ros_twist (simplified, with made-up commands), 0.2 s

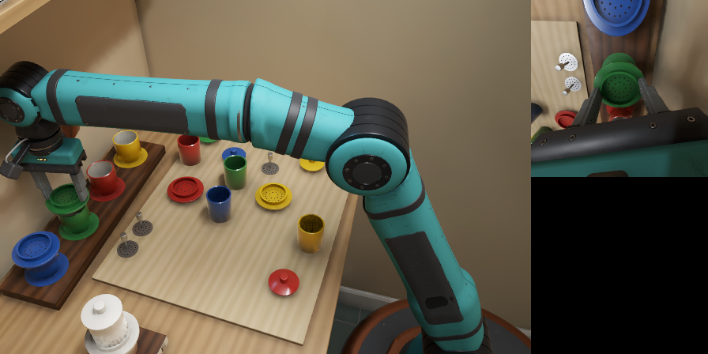R 806 344 120, 0 0 -100, 87 50 0, 59. Camera 125 653 768, 41 -60 -69, -83 -56 0

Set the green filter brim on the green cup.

twist: {linear: {x: -0.004, y: -0.001, z: -0.037}, angular: {x: 0.00, y: 0.00, z: 0.00}}
gripper: {position: 0.053}
